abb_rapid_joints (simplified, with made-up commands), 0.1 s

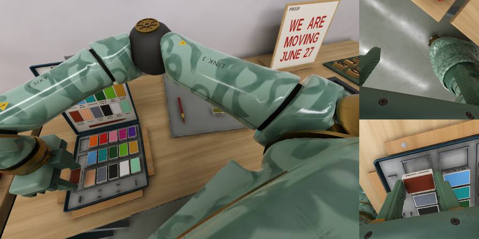R joints 107 -7 -99 85 -113 98 -6, 417 110 55, -1 -1 -100, 92 -38 -1, 43. L joints 30 133 -17 131 149 -82 44, 324 404 193, 0 0 -100, 0 -100 0, 110. Torso joints 245. Base. Head -39 53. Camera 164 -46 431, 47 -38 -80, -63 -78 0
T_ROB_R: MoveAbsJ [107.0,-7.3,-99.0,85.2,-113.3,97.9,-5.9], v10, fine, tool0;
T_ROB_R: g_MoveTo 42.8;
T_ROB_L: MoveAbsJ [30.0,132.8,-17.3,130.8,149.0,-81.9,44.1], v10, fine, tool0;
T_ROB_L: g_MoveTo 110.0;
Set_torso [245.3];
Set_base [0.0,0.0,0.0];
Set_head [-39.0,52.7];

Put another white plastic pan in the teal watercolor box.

T_ROB_R: MoveAbsJ [105.4,-8.4,-99.8,83.5,-114.0,96.5,-5.5], v100, fine, tool0;
T_ROB_R: g_MoveTo 29.8;
T_ROB_L: MoveAbsJ [30.0,132.8,-17.3,130.8,149.1,-81.9,44.0], v10, fine, tool0;
Set_base [0.0,-0.1,0.0];
Set_head [-38.9,52.7];
